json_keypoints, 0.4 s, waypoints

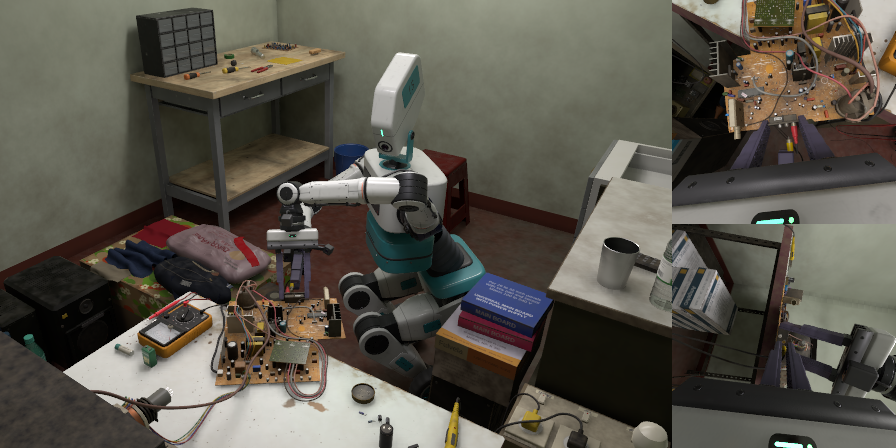R 449 376 21, 22 98 0, 0 0 100, 9. L 458 428 22, 5 42 -91, 99 -12 0, 53. Camera 597 1612 866, -18 -86 -47, -98 20 1
{"right": {"points": [422.5, 258.8, 20.9, 449.2, 375.7, 6.3, 449.0, 375.8, 35.5]}, "left": {"points": [452.4, 377.3, 130.3, 494.8, 423.4, 21.6, 421.9, 432.0, 21.6]}}

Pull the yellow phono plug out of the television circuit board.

{"right": {"points": [421.7, 255.3, 20.7, 448.1, 372.3, 10.9, 448.0, 372.3, 30.9]}, "left": {"points": [452.2, 377.9, 130.3, 490.0, 424.4, 21.6, 427.0, 431.6, 21.3]}}
